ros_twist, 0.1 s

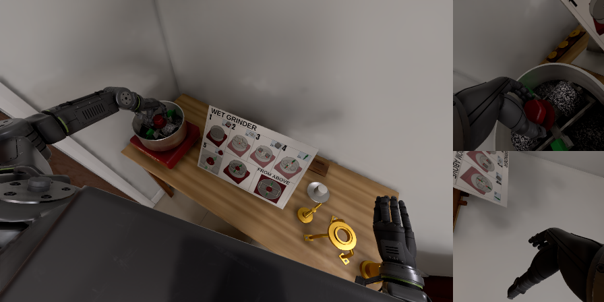R 329 -328 304, 79 -46 -40, 61 61 51, 81, tips 13 -10 103, 18 89 104, 3 90 105, -11 90 102, -24 88 86. L 519 463 182, -1 1 -100, -96 27 2, 55, tips 13 -1 105, 19 -69 105, 6 -68 105, -8 -34 55, -17 -33 50. Base. Head 19 59. Camera 116 23 775, 49 16 -86, 32 -95 0

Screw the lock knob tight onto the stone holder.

right_twist: {linear: {x: 0.000, y: 0.000, z: 0.000}, angular: {x: 0.00, y: 0.00, z: 0.00}}
right_gripper: {position: 0.081}
right_thumb: {thumb_x: 0.000, thumb_y: 0.000, thumb_z: 0.000}
right_index: {index_x: 0.000, index_y: 0.000, index_z: 0.000}
right_middle: {middle_x: 0.000, middle_y: 0.000, middle_z: 0.000}
right_ring: {ring_x: 0.000, ring_y: 0.000, ring_z: 0.000}
right_little: {little_x: 0.000, little_y: 0.000, little_z: 0.000}
left_twist: {linear: {x: -0.007, y: -0.008, z: 0.003}, angular: {x: -0.06, y: 0.01, z: 1.25}}
left_gripper: {position: 0.051}
left_thumb: {thumb_x: 0.000, thumb_y: 0.000, thumb_z: 0.000}
left_index: {index_x: 0.000, index_y: 0.010, index_z: 0.000}
left_middle: {middle_x: 0.000, middle_y: 0.012, middle_z: 0.000}
left_ring: {ring_x: 0.000, ring_y: 0.000, ring_z: 0.000}
left_little: {little_x: 0.000, little_y: 0.000, little_z: 0.000}
cmd_vel: {linear: {x: 0.000, y: 0.000}, angular: {z: 0.00}}
head: {pan: 0.00, tilt: 0.00}
